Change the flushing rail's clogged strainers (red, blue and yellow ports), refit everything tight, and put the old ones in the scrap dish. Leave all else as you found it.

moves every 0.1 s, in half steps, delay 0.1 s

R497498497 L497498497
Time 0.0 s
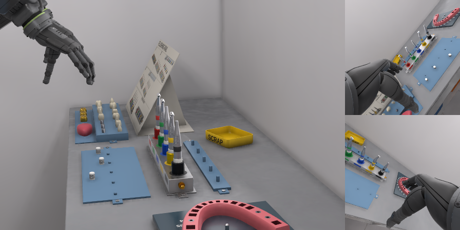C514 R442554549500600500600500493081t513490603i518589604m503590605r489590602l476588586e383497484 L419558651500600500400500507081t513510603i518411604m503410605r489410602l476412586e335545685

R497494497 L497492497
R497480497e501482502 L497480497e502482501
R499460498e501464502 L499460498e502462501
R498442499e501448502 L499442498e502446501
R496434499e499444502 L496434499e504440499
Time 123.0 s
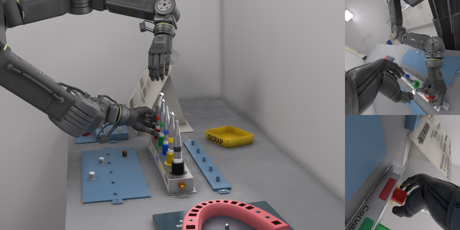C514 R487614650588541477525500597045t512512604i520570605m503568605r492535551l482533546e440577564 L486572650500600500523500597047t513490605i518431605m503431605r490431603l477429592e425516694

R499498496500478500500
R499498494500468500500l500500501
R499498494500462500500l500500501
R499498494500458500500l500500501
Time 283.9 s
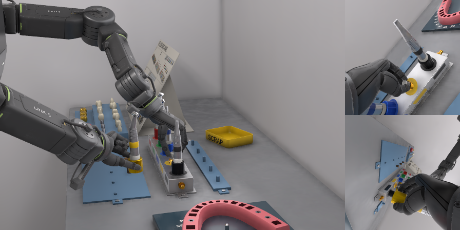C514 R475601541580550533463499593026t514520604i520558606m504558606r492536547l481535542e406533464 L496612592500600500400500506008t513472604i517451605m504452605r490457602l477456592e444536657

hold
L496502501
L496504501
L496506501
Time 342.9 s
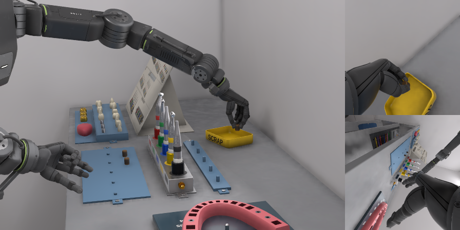C514 R452599511586550499501500600081t512490603i520589604m505590605r492534555l482532550e360534458 L546614660500600500401500483007t513473604i518453606m504453605r489459603l476457592e455539669

L494536499
L494540499t501493499m500501500
L496538501
L496536501
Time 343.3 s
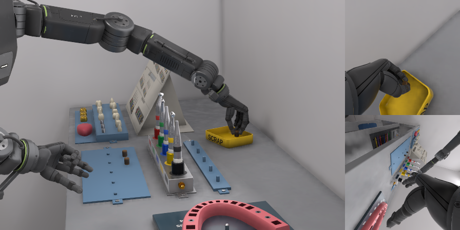C514 R452599511586550499501500600081t512490603i520589604m505590605r492534555l482532550e360534458 L545619659500600500401500483007t514473605i518453606m503453605r489459603l476457592e456542667

L496530503t500496499i500503499
L496518501t500500499i500501500m500500499
Lt500501500i500499500m500499500r500499500l500499500
Lt500502500i500498500m500498500r500498500l500498500
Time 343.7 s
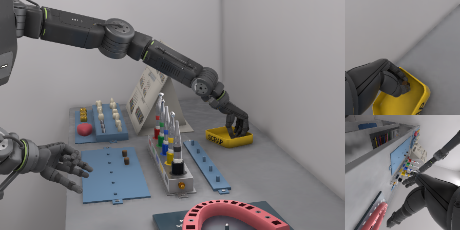C514 R452598511586550499501500600081t512490603i520589604m505590605r492534555l482532550e360534458 L545624660500600500401500483009t513474605i518452606m503453605r489459603l476457592e456546664

Lt500502500i500497500m500497500r500497500l500497500
Lt500503500i500497500m500497500r500496500l500496500
Lt500506500i500491500m500491500r500488500l500490500
Lt500504500r500484500l500487500
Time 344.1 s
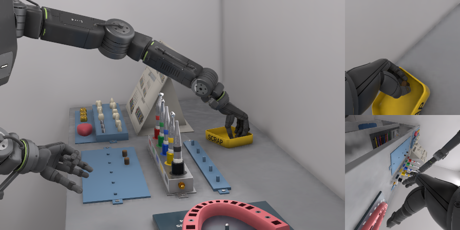C514 R452599511586550499501500600081t512490603i520589604m505590605r492534555l482532550e360534458 L545624660500600500401500483015t513477605i518449606m503450605r489456602l476454592e456546664

Lt500501500r500488500l500491500
Ll501493500
hold
hold
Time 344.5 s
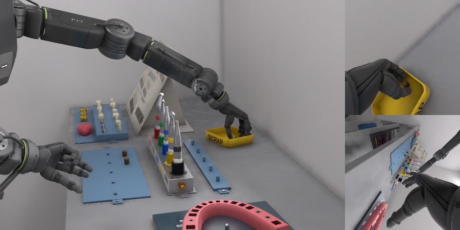C514 R452599511586550499501500600081t512490603i520589604m505590605r492534555l482532550e360534458 L545624660500600500401500483024t513479605i518442606m503443605r489442602l477442592e456546664

Ll500499500
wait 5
L498496500
hold
hold
L496498501
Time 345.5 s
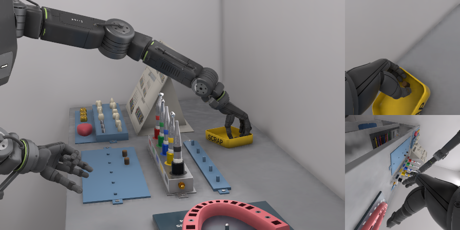C514 R452599510586550499501500600081t512490603i520589604m505590605r492534555l482532550e360534458 L545624660500600500401500483024t513479605i518442606m503443605r489442602l477440592e456546664

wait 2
L496474501
L494450499
L487426496
L476414492e489424553
L459402485
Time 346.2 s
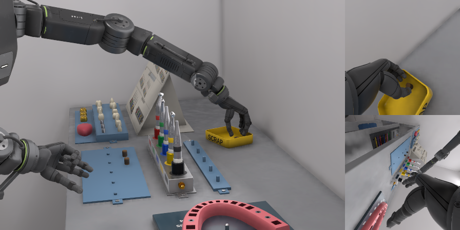C514 R452599510586550499501500600081t512490603i520589604m505590605r492534555l482532550e360534458 L545618660500600500401500483024t513479605i518442606m503443605r489442602l477440592e455541668

L442394480
L429388474
L422384471
L418384469498502500500
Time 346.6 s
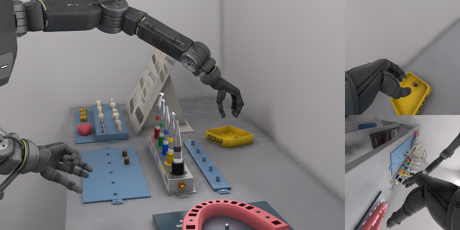C514 R452599511586550499501500600081t512490603i520589604m505590605r492534555l482532550e360534458 L538602657500600500401500483024t513479605i518442606m503443605r489442602l477440592e450527680

L415386466500504500500e447444556
L410394463500510502500
L403406458500518502500
L395426453498530502500
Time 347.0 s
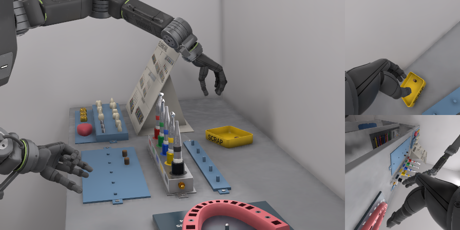C514 R452599511586550499501500600081t512490603i520589604m505590605r492534555l482532550e360535458 L525584652501600500401501485024t513479605i518442606m503443605r489442602l477440592e441518691

L390446452498540502500
L392468451498546502500
L399484452500548502500
L403494454500550502500
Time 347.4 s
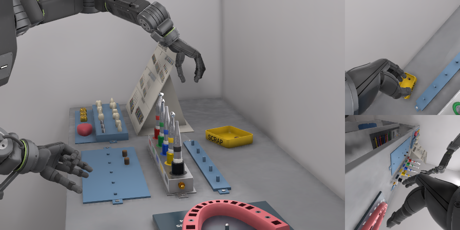C514 R452599511586550499501500600081t512490603i520589604m505590605r492534555l482532550e360535458 L508574644501600500400501503024t513479605i518442606m503443605r489442602l477440592e431516699

L407498453500550502500e462508525
L407500455498550502500
L407500455498550502500
L407502455498550502500
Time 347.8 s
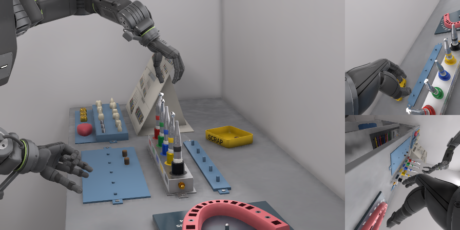C514 R452599511586550499501500600081t512490603i520589604m505590605r492534555l482532550e360535458 L493573637501600500405501530024t513479605i518442606m503443605r489442602l477440592e424518704

L409508455500550502500t499502500i500499500m500498500r500499500l500498500
L415524456500550502500t499503500i500498500m500497500r500497500l500497500
L424544456500550502500
L438572458498550502500t500502500
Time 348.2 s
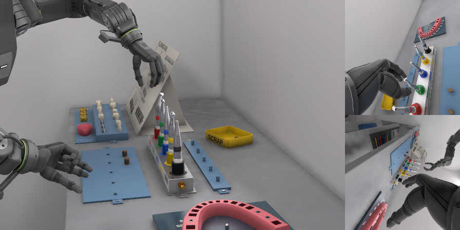C514 R452599511586550499501500600081t512490603i520589604m505590605r492534555l482532550e360535458 L478574630500600500416500555026t513480605i518441606m503441605r489441602l477439592e420521707

L449596460498548500500
L461616464498546500500e536530484
L468626465500544500500e547534478
L472628468500542500500
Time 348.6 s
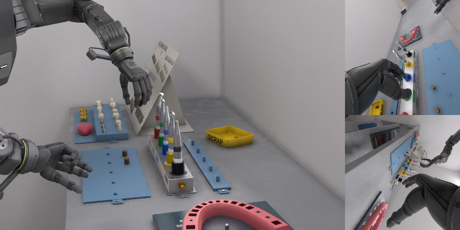C514 R452599511586550499501500600081t512490603i520589604m505590605r492534555l482532550e360535458 L469588623500600500434500576029t512482605i518440606m503440605r489439602l477438592e422524706

L475620470500538500500
L480598477498532500500e540536473
L483574483498524500500
L488544490
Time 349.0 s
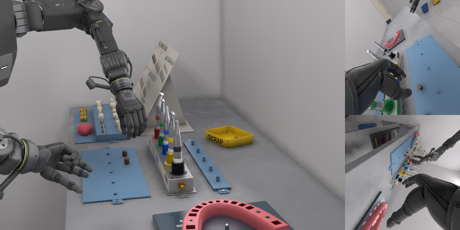C514 R452599511586550499501500600081t512490603i520589604m505590605r492534555l482532550e360535458 L465608618500600500453499588029t512482605i518440606m503440605r489439602l477438592e430530701

hold
hold
hold
hold
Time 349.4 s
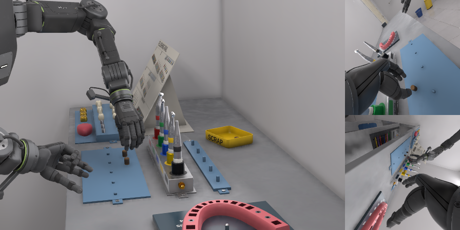C514 R452599511586550499501500600081t512490603i520589604m505590605r492534555l482532550e360534458 L464613617500600500458500591029t512482605i518440606m503440605r489439602l477438592e432533699

L498514502
L498528502
L496540503
L498540502t500498500i500502500m500502500r500503500l500502500
L496538503
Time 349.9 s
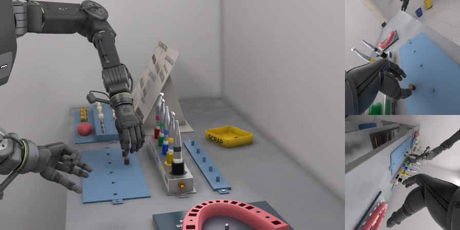C514 R452599511586550499501500600081t512490603i520589604m505590605r492534555l482532550e360534458 L464617617499600500458500591029t512482605i518440606m503440605r489439602l477438592e433534698

L498534502
L498524500
L498512500
hold
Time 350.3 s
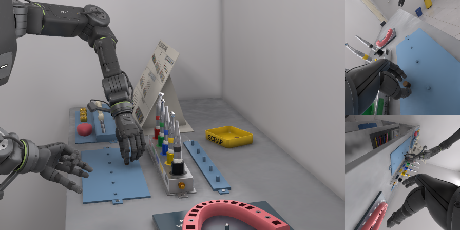C514 R452599511586550499501500600081t512490603i520589604m505590605r492534555l482532550e360534458 L464623617499600500458500591026t513480605i518442606m503441605r489442602l477439592e434538697

Lt500496500i500505500m500503500r500504500l500503500
Lt500494500i500508500m500505500r500506500l500505500
Li500508499m500505500r500506500l500505500
Lt500494500i500508499m500505500r500506500l500505500
